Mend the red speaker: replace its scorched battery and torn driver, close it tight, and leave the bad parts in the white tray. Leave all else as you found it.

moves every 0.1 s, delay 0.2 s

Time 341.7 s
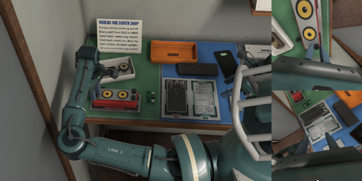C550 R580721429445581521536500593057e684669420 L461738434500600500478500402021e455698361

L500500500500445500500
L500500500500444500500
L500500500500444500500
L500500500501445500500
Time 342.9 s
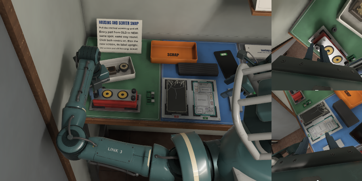C550 R580721429446581521536500593057e684669420 L461738434500600500575500566021e455698361

L500500500500444500500
L500500500500444500500
L500500500501445500500
L500500500501444500500
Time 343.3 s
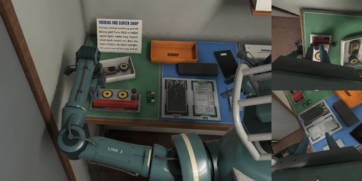C550 R580721429446581521536500593057e684669420 L461738434500600499502501600021e455697361

L500500500500444500500e500498498
L500500500500449499500
L500500500500468500500
L500500500500492500490
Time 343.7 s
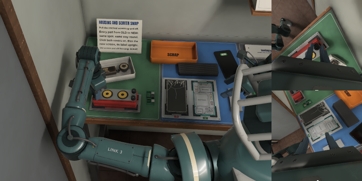C550 R580721429445581521536500593057e684668420 L461738434500600500428500569021e455697360

L500500500500521500500
L500500500500544500500
L500500500500554500500
L500500500500556500500e500499499
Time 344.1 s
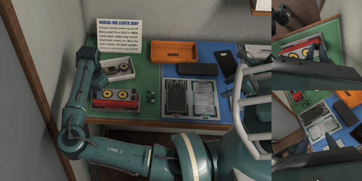C550 R580721429445581521536500593057e684668420 L461738434500600500430500572017e455698360

L500500500500555501490
L500500500500556501500
L500500500500556501500
L500500500500556501500e501497500
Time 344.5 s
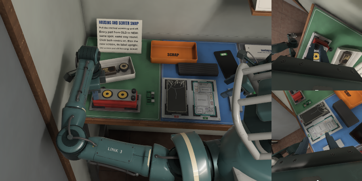C550 R580721429445581521536500593057e684668420 L461738434500600500506500600016e455698360

L500500500500555500500
L500500500500556500500
L500500500500556501500
L500500500500556501500
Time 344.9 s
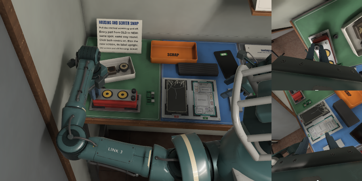C550 R580721429445581521536500593057e684669420 L461738434500600500578500562016e455697360

L500500500500556501500
L500500500500555501500e500498500
L500500500500556501500
L500500500500556501500
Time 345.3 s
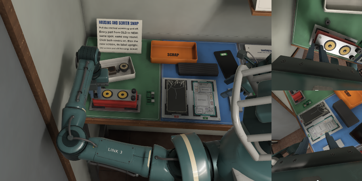C550 R580721429445581521536500593057e684669420 L461738434500600500599500483016e455698360

L500500500500556501500
L500500500500556501500
L500500500500556501500e500499499
L500500500500556501500
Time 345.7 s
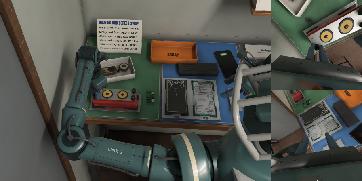C550 R580721429446581521536500593057e684669420 L461738434501600500554499416016e455698361

L500500500501555501500
L500500500501556501500
L500500500501556501500e500499498
L500500501500556501500
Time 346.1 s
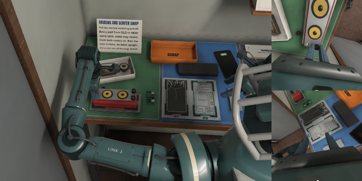C550 R580721429446581521536500593057e684669420 L461738434501600500474500403016e455698360

L500500501500556501500
L500500500501552500500
L500500500501533500500
hold
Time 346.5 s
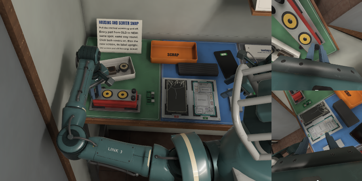C550 R580721429445581521536500593057e684669420 L461738434500600500411500454016e455698361

hold
L500500500500500500500
hold
L500500500500496500510
L500500500500477500505e500498498
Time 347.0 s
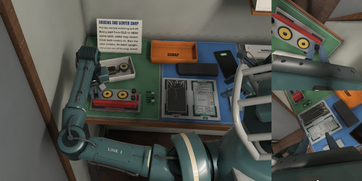C550 R580721429445581521536500593057e684669420 L461738434500600500404500472016e455698361

L500500500501456500500
L500500500501446500500
L499500500500444500500
L499500500500445499500e500498499
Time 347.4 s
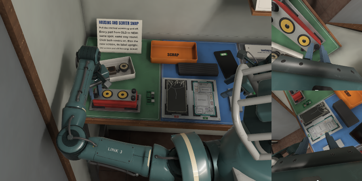C550 R580721429445581521536500593057e684669420 L461738434500600500425500434021e454698360

L500500500500444499500
L500500500500444500500
L500501500500444500500
L500500500500444500500
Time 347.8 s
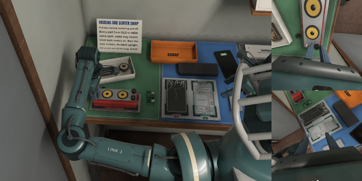C550 R580721429445581521536500593057e684668420 L461738434500600500499500400021e455698360

L500500500500444499500e501497500
L501500500500444499500
L500499500500444500500
L500500500500445500500
